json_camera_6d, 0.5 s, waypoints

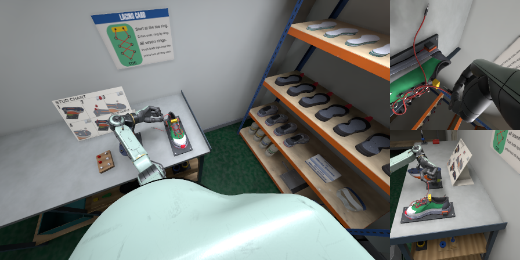R -196 -81 824, 97 8 23, -12 -65 75, 0, tips 22 48 130, 25 63 131, 8 53 81, -13 50 72. Base. Camera 822, 0 -59 -81
{"arm": {"position": [-0.196, -0.081, 0.824], "rotation": [-0.214, 0.754, 0.621, -0.122, -0.651, 0.749], "gripper": 0.000, "thumb": [0.022, 0.048, 0.130], "index": [0.025, 0.063, 0.131], "middle": [0.008, 0.053, 0.081], "ring": [-0.013, 0.050, 0.072]}, "base": [0.000, 0.000, 0.000]}

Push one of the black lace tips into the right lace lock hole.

{"arm": {"position": [-0.154, -0.103, 0.834], "rotation": [-0.014, 0.618, 0.786, -0.444, -0.708, 0.549], "gripper": 0.000, "thumb": [0.023, 0.056, 0.125], "index": [0.026, 0.056, 0.127], "middle": [0.008, 0.053, 0.081], "ring": [-0.013, 0.050, 0.072]}, "base": [0.000, 0.000, 0.000]}
